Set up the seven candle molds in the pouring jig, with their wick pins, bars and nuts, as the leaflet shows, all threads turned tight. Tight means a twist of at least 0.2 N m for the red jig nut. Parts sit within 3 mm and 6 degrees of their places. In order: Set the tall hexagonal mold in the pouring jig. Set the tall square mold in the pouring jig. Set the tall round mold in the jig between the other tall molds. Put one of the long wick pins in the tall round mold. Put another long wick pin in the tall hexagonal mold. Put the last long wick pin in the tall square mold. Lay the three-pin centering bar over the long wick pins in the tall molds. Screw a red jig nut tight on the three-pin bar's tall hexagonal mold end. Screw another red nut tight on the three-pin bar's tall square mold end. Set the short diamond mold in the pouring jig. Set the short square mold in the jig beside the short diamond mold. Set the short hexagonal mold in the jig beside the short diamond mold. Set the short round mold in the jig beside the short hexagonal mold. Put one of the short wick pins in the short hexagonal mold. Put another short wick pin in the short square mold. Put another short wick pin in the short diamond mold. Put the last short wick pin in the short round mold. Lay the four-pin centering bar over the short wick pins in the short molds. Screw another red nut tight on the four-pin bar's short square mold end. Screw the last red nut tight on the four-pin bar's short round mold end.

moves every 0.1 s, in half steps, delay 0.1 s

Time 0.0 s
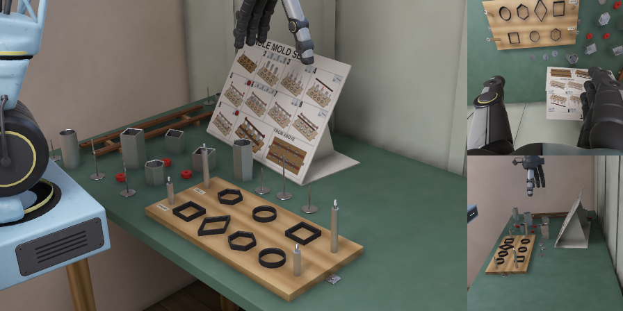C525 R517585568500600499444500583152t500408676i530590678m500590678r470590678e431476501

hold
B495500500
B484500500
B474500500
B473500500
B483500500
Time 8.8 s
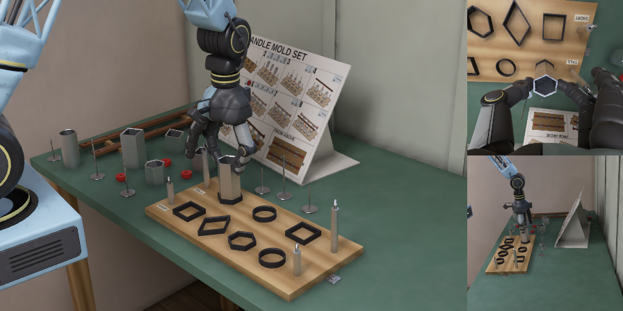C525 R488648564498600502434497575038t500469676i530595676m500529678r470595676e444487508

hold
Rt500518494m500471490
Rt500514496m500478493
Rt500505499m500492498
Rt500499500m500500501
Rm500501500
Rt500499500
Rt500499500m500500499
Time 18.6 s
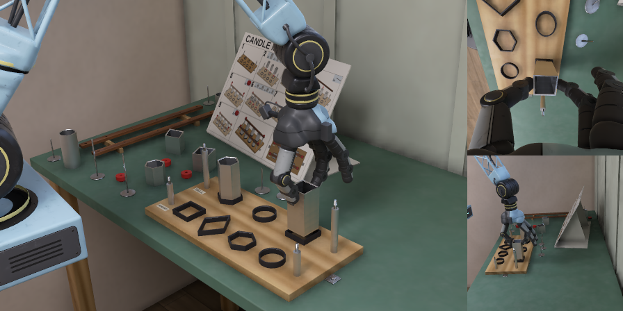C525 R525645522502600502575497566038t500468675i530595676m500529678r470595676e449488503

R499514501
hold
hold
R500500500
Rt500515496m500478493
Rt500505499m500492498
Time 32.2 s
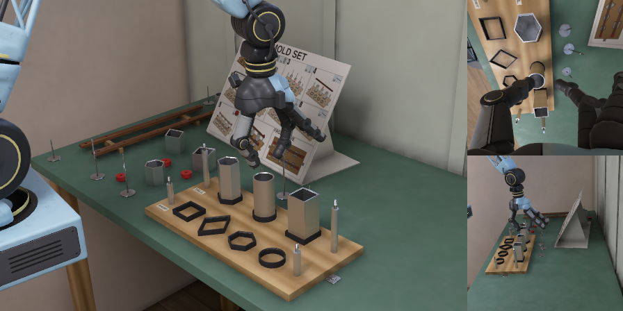C525 R510636551504600503586495551035t500470676i530624657m500527678r470620661e433484515

R543508598502550493500t500501500m500497499
R534512578501542493500t500507498i500496503m500488496r500502498
R523510558503530494500t500502500i500501500m500498500r500504496
R514504531503516497500t500504500m500498501
R506500511t500499500i500502499m500502501
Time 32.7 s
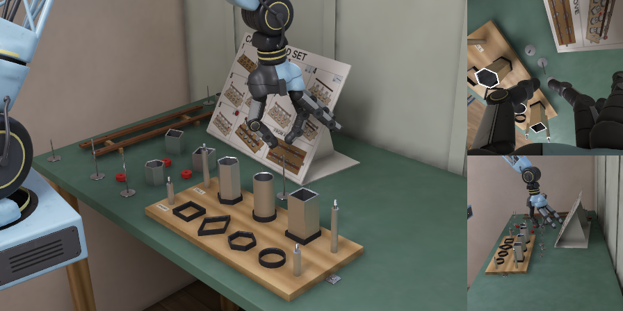C525 R519638571509600501598491517015t500479675i530624657m500516677r470619662e434491532

Rt500508498i500496504m500488496r500503497
R499500499500500497500t500501501i500499500m500500501r500505495
Rt500503499i500499500m500496499r500505496
Rt500499501i500502498m500505502r500503497
Rr500503497
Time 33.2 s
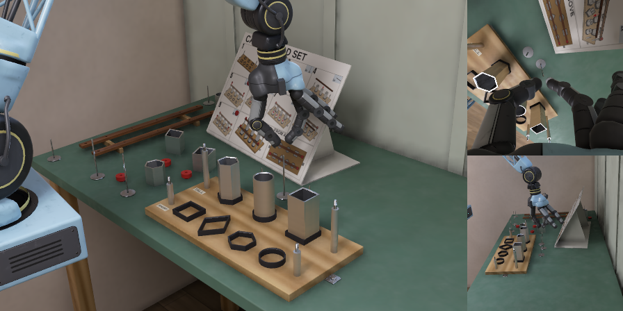C525 R519638572511599501598489515008t500482675i530623658m500513677r470620661e434492533

R501510499r500505496
R501520499r500505496
R503534497
R503540497r500504496
R500538497e515516519
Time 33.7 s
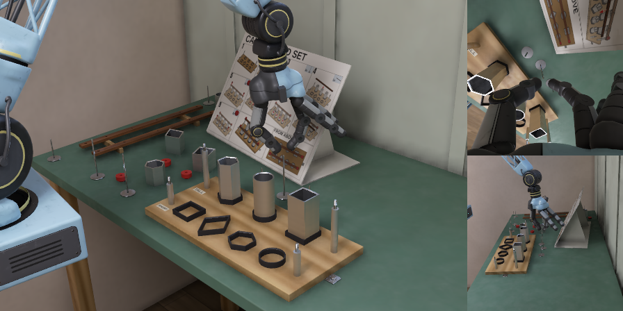C525 R519643571511599501598489516012t500481676i530624657m500516678r470623659e436494534

R500530500e510514516
R500518500e506508509
hold
hold
hold
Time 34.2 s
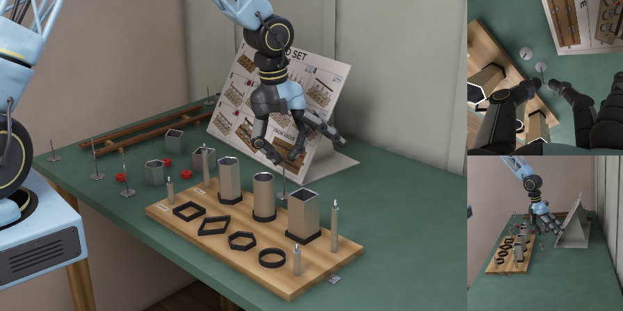C525 R520649571511599501598489516012t500481676i530624657m500516678r470625657e438496537

hold
Rt500504500m500496500
hold
Rt500504500m500496500
Rt500504500m500496500
Rt500504500m500496500
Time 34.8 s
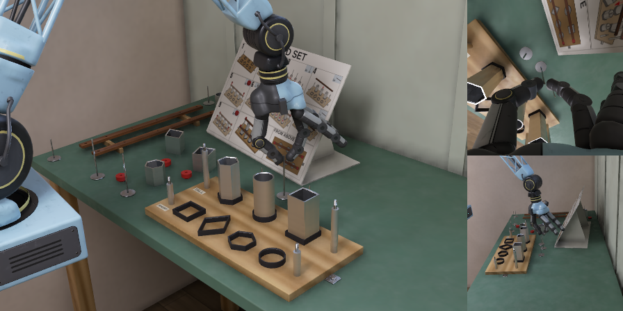C525 R520649571511599502598489516004t500485676i530624657m500512678r470625657e438496537

Rt500504500m500495500
Rt500501500m500499500
Rt500502499i500496504m500495498r500496504
Ri500493506m500495497r500493506
Rt500504498i500493506m500493497r500493506
Ri500494505m500494498r500493505
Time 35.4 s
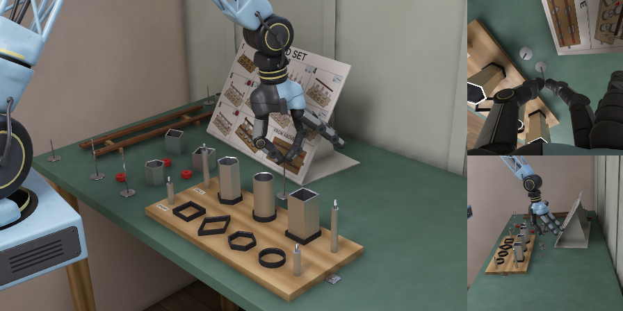C525 R520649571511599502598489516000t500487676i530620661m500510678r470620661e438496537

Ri500494504r500493505
R499498499t500504499r500492505
R497480497i500496502r500492505
R496456493i500494504r500494504
R489426477i500494504r500496503
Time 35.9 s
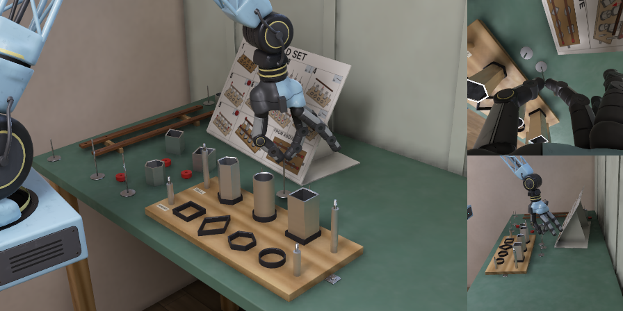C525 R519646571511599502598489516000t500487676i530612667m500510678r470609668e438496537

R481404457
R474392445
R472390440
R467410429
R461434415
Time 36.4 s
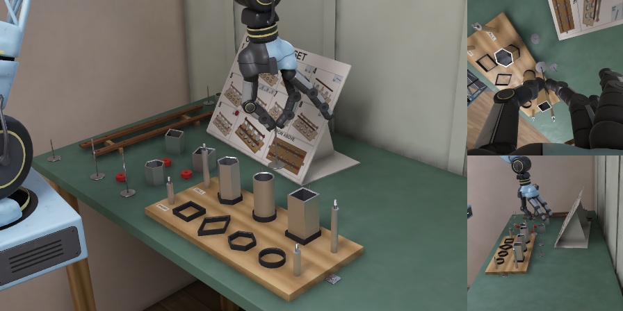C525 R514620559512599502598488515000t500487676i530607670m500510678r470606671e424483520

R463462419
R471482436
R483498463
hold
hold
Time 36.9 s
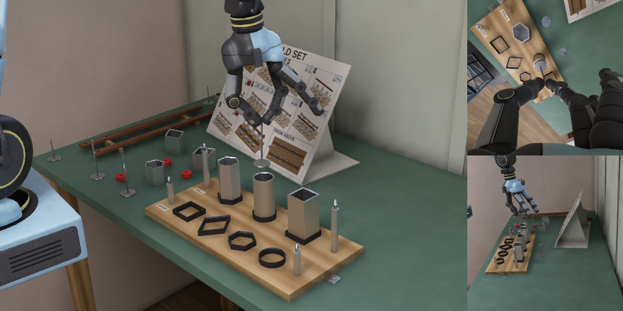C525 R506613543511599502598489516000t500487676i530607670m500510678r470606671e414476503

hold
R500516497
R500532494
R501538496
R500532497
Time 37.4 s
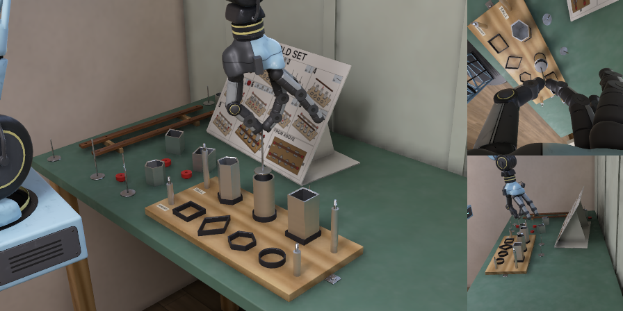C525 R506618542511599501598489515000t500487676i530607670m500510678r470606671e416476505

R499540499
R500554500
R501574501
R500582500
R499574499
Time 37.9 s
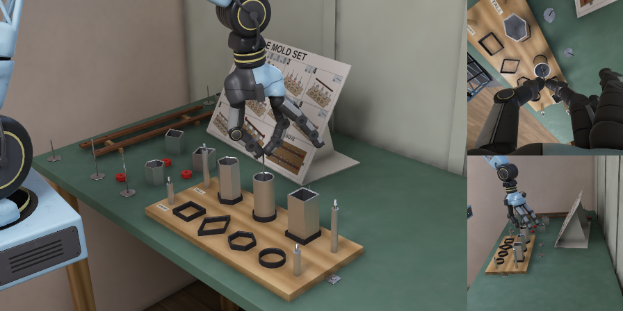C525 R506632542510599501598490516000t500487676i530607670m500510678r470606671e422480512

R500554497
R499528499
R499510499
hold
hold
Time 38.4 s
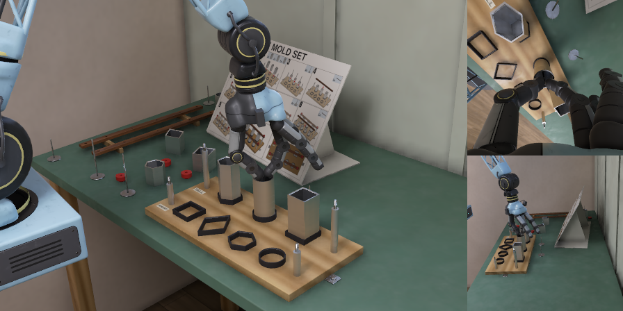C525 R506642542511599501598489516000t500487676i530607670m500510678r470606671e429484518

Rt500503499i500499500m500495498
Rt500501500m500498500
Rt500499500i500501500m500501500
hold
Rt500499500
Rt500498500i500499500m500501500
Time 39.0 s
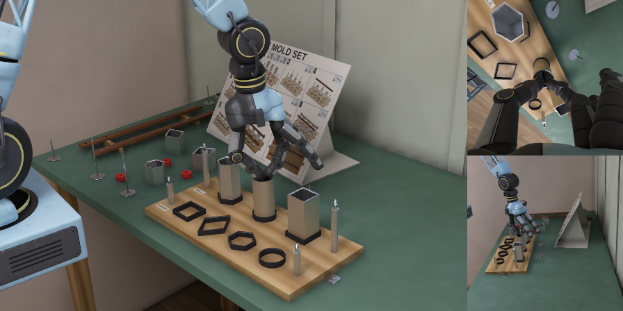C525 R506642542511599502598489516002t500486676i530607670m500511679r470606671e429484518

Rt500496500m500503500
Rt500496500
Rt500496500
R499490501t500496500m500502500
R493466504t500494500i500508495m500505500r500508495
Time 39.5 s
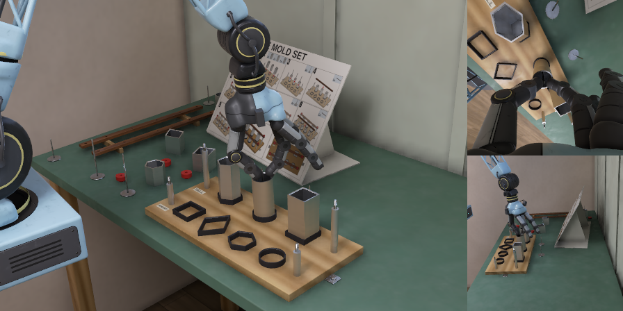C525 R506642542511599502598489516007t500483676i530606670m500513678r470606671e429484518

R472454514i500512492m500504500r500513491
R433464535t500499500i500513491m500502500r500514490
R402484554t500502500i500510492r500510492
R389498561i500507494r500506495
R386504561r500504497e443490502
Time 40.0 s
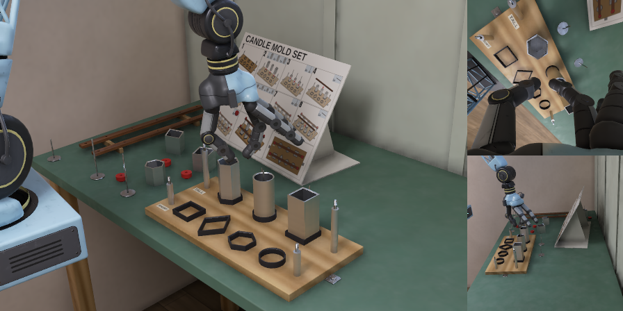C525 R491634550511599502598489515014t500480676i530621660m500517678r470621660e418479513

R386506561i500503498e448492506
R383506564r500501499e452494502
R383506561e458496502
R386506561r500502498e460498505
R386506561e462500509
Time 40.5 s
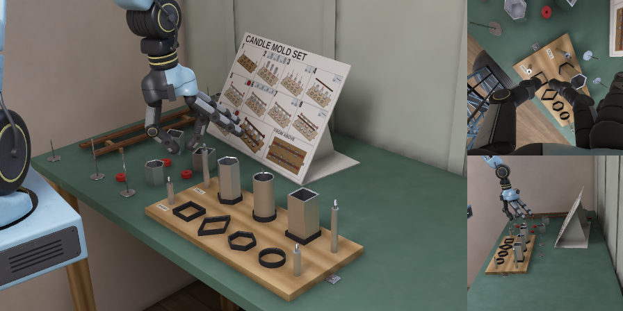C525 R461636566512599501598488515013t500481676i530625657m500517678r470623659e404477514

R386506561501500504500e463502511
R389506558r500503497
R402506551
R425504540
R453502526
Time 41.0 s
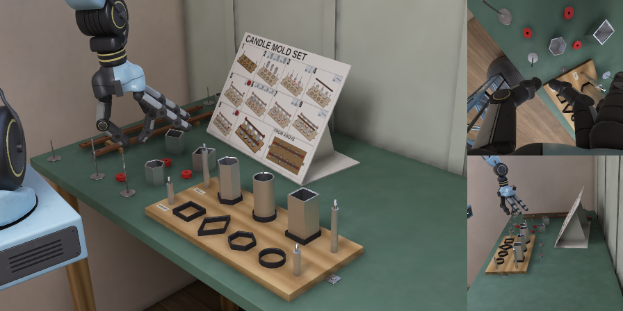C525 R433638581511599502598489515013t500481676i530625657m500517678r470622659e393477517

R480500511
hold
hold
hold
R500500500
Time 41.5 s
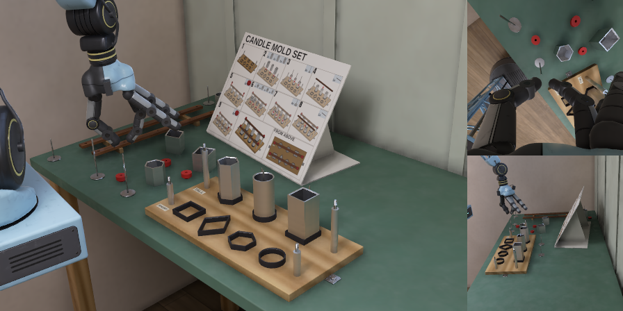C525 R429638584510599502598490515013t500481676i530625657m500517678r470622659e391477518

R499506501
R497516500
R496528501
R496538501
R497540500
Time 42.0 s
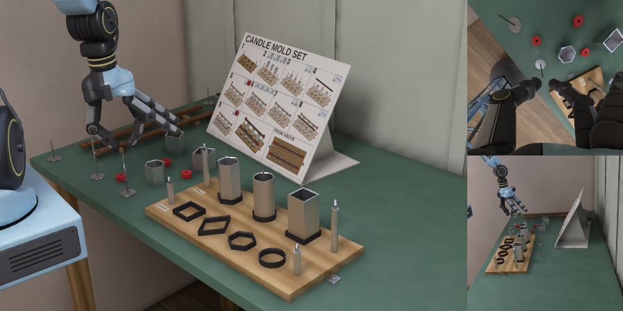C525 R429642584510599502598490515013t500481676i530625657m500517678r470622659e391478521

R497534500
R499524499
hold
hold
hold
